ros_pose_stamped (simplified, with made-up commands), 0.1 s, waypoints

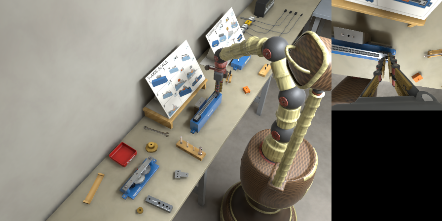R 486 -231 123, 1 -1 -100, 15 -99 1, 7. Base. Camera 13 1050 1472, 38 -54 -75, -86 -51 -7
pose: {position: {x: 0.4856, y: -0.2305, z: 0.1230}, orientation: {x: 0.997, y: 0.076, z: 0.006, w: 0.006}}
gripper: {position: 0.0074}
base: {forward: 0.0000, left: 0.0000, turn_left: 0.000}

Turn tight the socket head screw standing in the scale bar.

pose: {position: {x: 0.4857, y: -0.2275, z: 0.1230}, orientation: {x: 0.996, y: -0.094, z: 0.008, w: 0.004}}
gripper: {position: 0.0255}
base: {forward: -0.0001, left: -0.0007, turn_left: 0.000}
